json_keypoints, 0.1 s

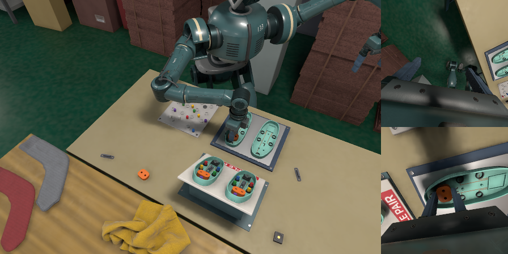R 464 -179 34, 0 0 -100, -69 73 0, 33. L 471 342 271, -1 -1 -100, 0 -100 1, 110. Base. Camera 1048 -539 897, -61 18 -77, 29 96 -1
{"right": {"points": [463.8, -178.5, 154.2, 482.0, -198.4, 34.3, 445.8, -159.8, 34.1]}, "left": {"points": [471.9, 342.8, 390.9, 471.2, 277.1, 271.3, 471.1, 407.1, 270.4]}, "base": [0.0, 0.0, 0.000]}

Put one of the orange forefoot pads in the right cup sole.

{"right": {"points": [463.9, -178.6, 154.2, 487.3, -203.9, 34.3, 440.8, -154.4, 34.0]}, "left": {"points": [472.0, 342.8, 390.8, 471.3, 277.1, 271.2, 471.3, 407.1, 270.4]}, "base": [-0.1, 0.1, 0.000]}
